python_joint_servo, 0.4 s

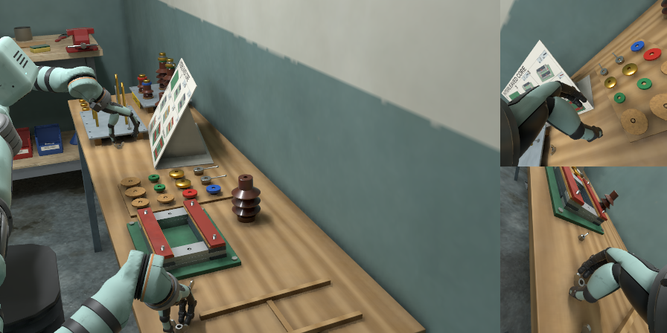R joints 2 66 23 129 108 -86 14, 415 -337 812, 0 0 -100, 75 66 0, 28, tips 13 19 104, 17 60 105, 4 60 105. L joints 121 118 -92 136 -127 83 -141, 453 364 951, 0 0 -100, -97 -25 0, 53, tips 13 -7 104, 17 -72 105, 3 -72 105. Torso joints 123. Base. Camera 250 -1147 1493, 34 85 -40, 93 -37 -2
right.servo_j([0.034, 1.153, 0.396, 2.254, 1.877, -1.506, 0.236])
right.gripper.move(0.028)
right.move_thumb(0.013, 0.019, 0.104)
right.move_index(0.017, 0.060, 0.105)
right.move_middle(0.004, 0.060, 0.105)
left.servo_j([2.106, 2.056, -1.599, 2.372, -2.214, 1.449, -2.467])
left.gripper.move(0.053)
left.move_thumb(0.013, -0.007, 0.104)
left.move_index(0.017, -0.072, 0.105)
left.move_middle(0.003, -0.072, 0.105)
torso.move(0.123)
base.move(0.000, 0.000, 0.000)

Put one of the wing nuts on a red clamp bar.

right.servo_j([0.036, 1.154, 0.394, 2.253, 1.876, -1.506, 0.237])
right.gripper.move(0.017)
right.move_thumb(0.013, 0.024, 0.104)
right.move_index(0.017, 0.053, 0.105)
right.move_middle(0.004, 0.052, 0.105)
left.move_thumb(0.013, -0.006, 0.104)
